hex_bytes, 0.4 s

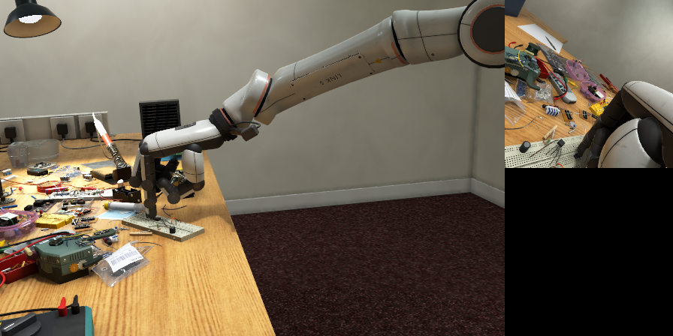R -199 295 928, -35 94 -3, -93 -35 -7, 0, tips 30 63 114, 25 68 177, 9 62 105, -14 57 94, -32 55 85. Camera 1064, -1 24 97, 100 5 0

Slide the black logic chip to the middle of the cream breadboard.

8BD7A77D67FE7B18B2FFF800800800800800800800800800800800800800800800
